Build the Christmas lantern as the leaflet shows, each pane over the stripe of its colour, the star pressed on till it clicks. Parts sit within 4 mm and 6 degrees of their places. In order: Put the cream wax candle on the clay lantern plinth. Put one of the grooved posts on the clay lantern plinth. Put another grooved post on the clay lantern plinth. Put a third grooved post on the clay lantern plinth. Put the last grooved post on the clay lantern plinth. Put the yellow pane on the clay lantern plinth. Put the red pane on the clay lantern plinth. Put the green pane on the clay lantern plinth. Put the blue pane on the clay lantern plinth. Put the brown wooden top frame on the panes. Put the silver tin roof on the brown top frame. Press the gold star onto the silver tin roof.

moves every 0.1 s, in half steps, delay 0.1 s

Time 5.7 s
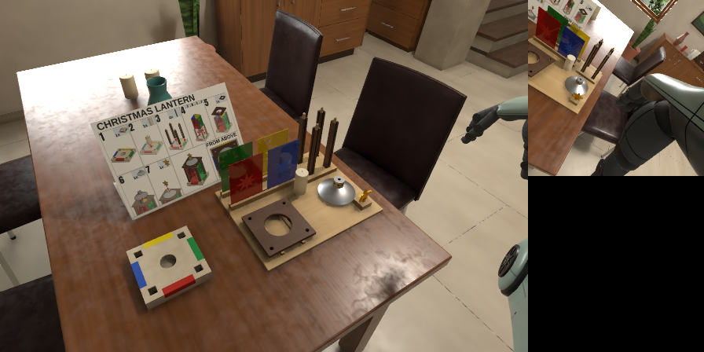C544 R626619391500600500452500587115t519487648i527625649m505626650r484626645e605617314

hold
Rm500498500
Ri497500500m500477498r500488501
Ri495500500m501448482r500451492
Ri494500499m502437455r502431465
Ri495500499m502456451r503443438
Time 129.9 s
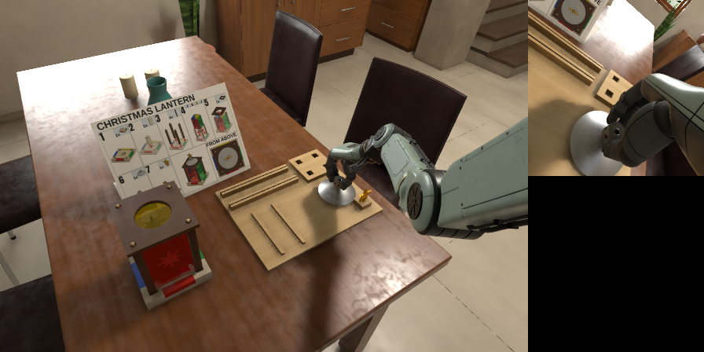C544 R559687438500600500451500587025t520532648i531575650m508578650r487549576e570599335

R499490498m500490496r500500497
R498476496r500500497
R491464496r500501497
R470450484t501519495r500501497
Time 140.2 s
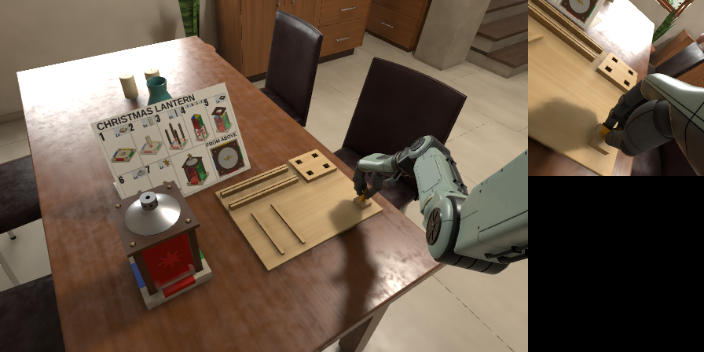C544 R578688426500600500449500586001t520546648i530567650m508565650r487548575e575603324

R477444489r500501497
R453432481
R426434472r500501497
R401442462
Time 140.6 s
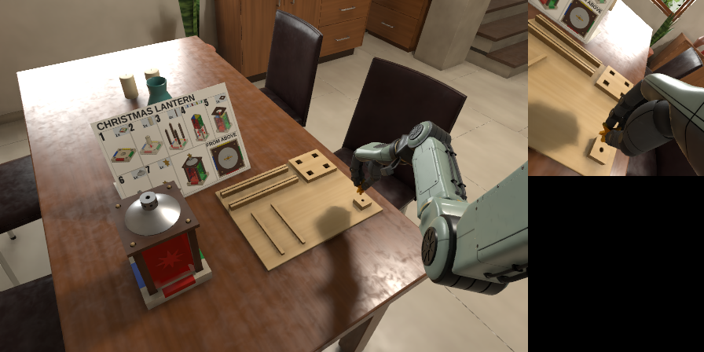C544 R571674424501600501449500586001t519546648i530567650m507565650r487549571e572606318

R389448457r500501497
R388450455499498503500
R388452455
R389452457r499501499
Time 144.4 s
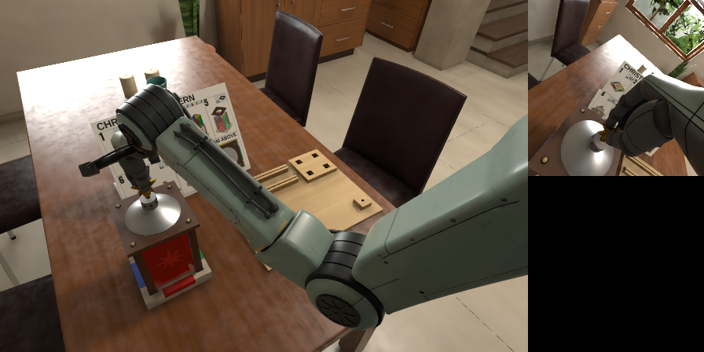C544 R439624371498600505444495583001t519546648i530567650m508565650r486551567e529603305

hold
hold
R500506500t501521492i498489495m499489494
R500512500t503532485i497483493m499483491r500500501
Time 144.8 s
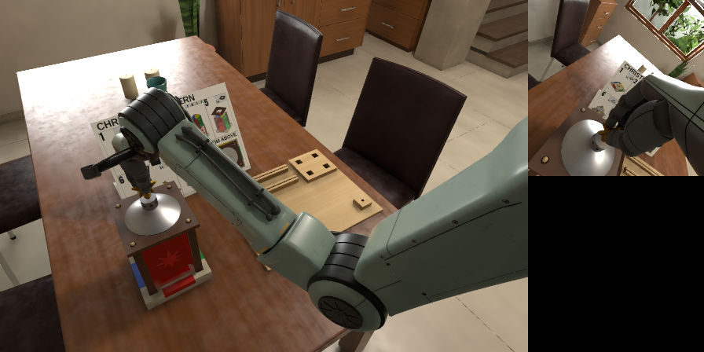C544 R439625371497600505444494583001t519546648i530567650m508565650r486551567e529604305

R500516500t504534484i497483492m499482490
R502518499
R502524499t504534484r500500499
R502530499
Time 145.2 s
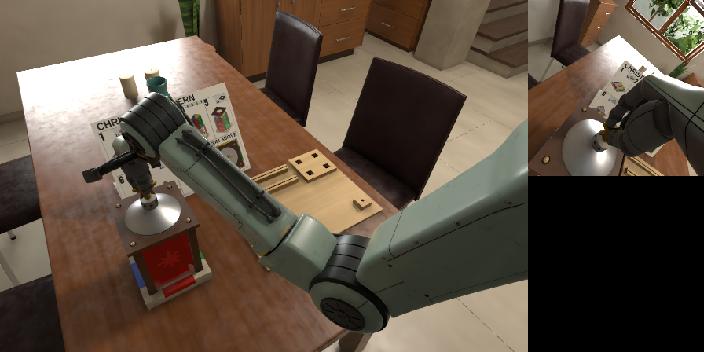C544 R439626371497600505444494583000t518547648i530566649m502565649r486551568e530604305

R503530501t506535483m505483491
R503526501
R503518501
R500508500
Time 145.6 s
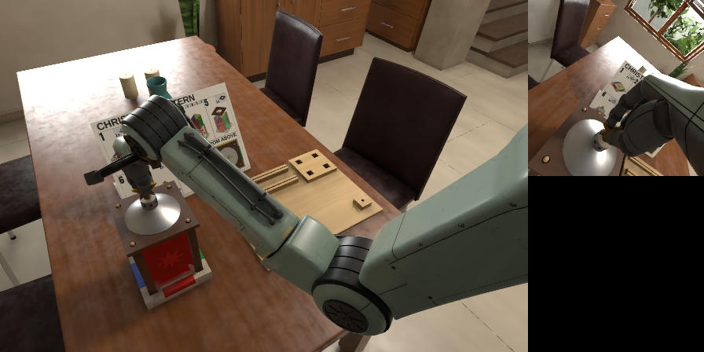C544 R439627371496600506444493583000t519548648i530567649m505565650r486551567e530604305

R498498501
R500490500
hold
R502492499
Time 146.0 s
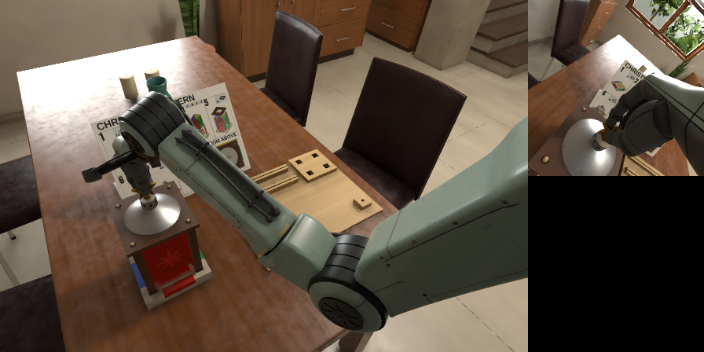C544 R439626371497600505444494583000t520548648i530567649m506565650r486551567e529604305

hold
hold
hold
R498506501500498500500
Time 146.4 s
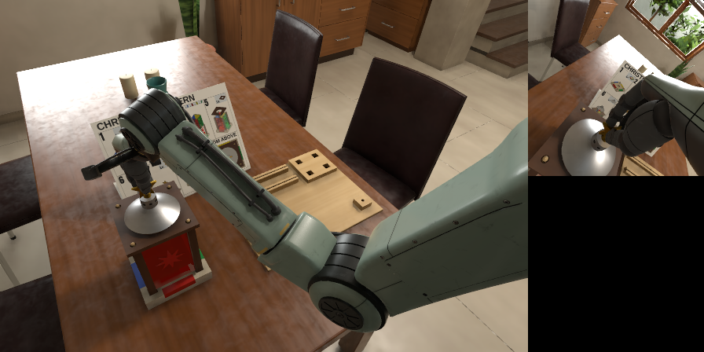C544 R439625371497600505444494583000t520548648i530567649m506565650r486551567e529604305

R500510500500496500500
hold
R502502499t503527489i498487495m501486493
Rt501509497i499495499m501495498
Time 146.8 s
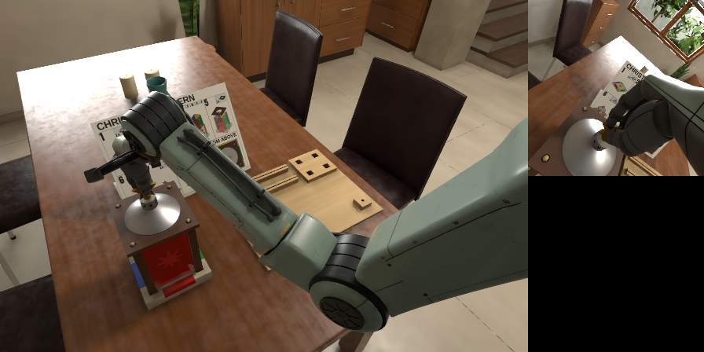C544 R439627371497600505443494582000t520548648i530567649m506565650r486551567e530604305

R500500500t500499500i499500500m499500500
R500500500i499500500m499501500
R500496500i500501499
R500482500t500500499m500501499
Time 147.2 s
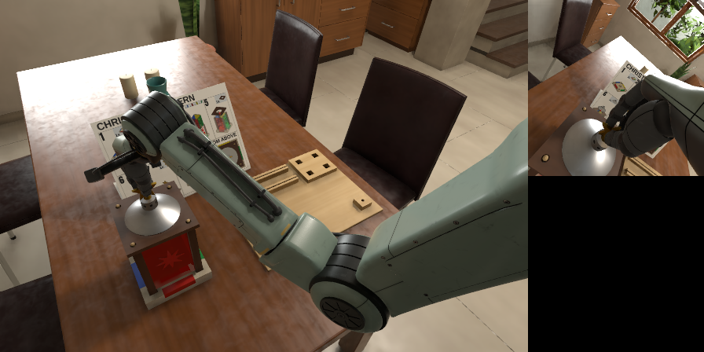C544 R439626371497600505443494582003t520545648i530568650m505567651r486551567e530604305

R500460500t500498499i500503499m500503499
R500432500t500493500i500508500m500508499r500499504
R500410500t499488501i500511501m501510500r500499506
R500402500t499488501i501511501m502511500r501499506
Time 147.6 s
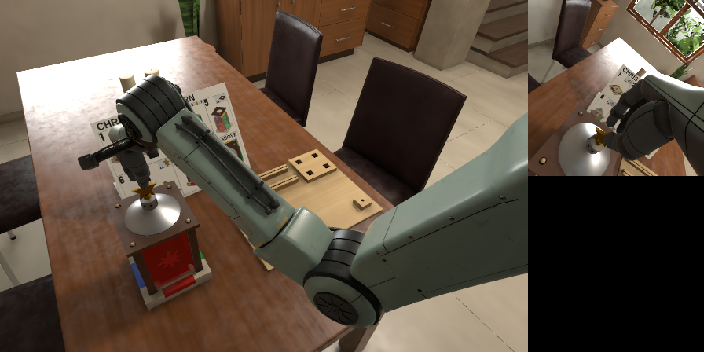C544 R439620371497600505443494582007t520544648i530571649m505569650r486551567e527602307

R500406500t500489500i501511500m502511500r501499506
R500428500t500493500i500506500r500499506
R500452500r500499505
R500476500i500499500r500499503
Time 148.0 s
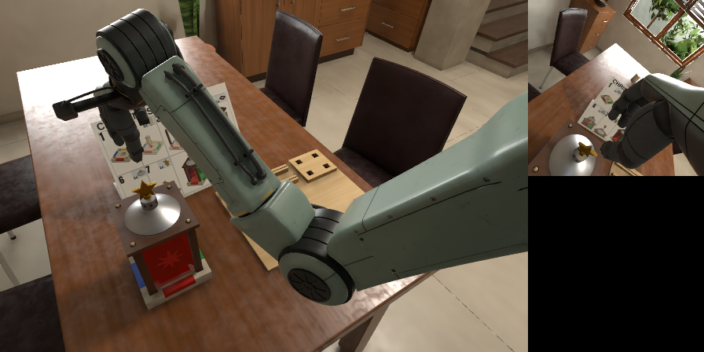C544 R439599371497600505443494582038t519528648i531586650m508585649r487549577e519597311

hold
hold
hold
hold
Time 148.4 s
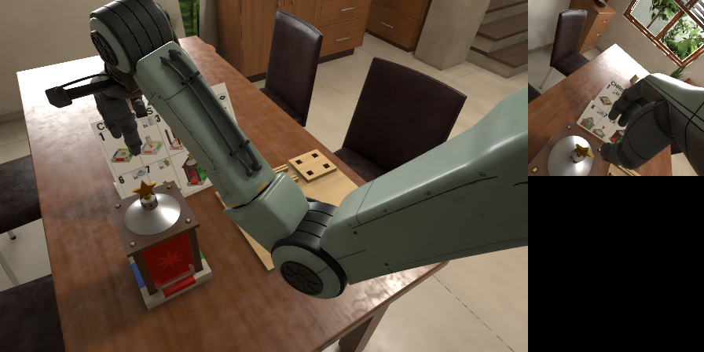C544 R439596371497600505443494582039t519527649i531585650m508586649r487548580e517596312

hold
hold
hold
hold
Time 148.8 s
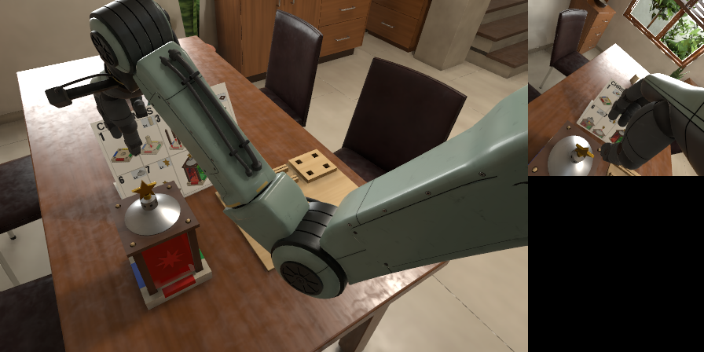C544 R439596371497600505443494582039t519527649i531585650m508586649r487548580e517596312

hold
hold
hold
hold
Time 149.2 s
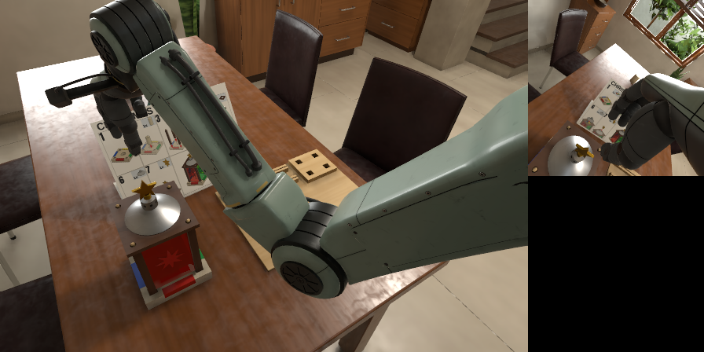C544 R439596371497600505443494582039t519527649i531585650m508586649r487548580e517596312

done
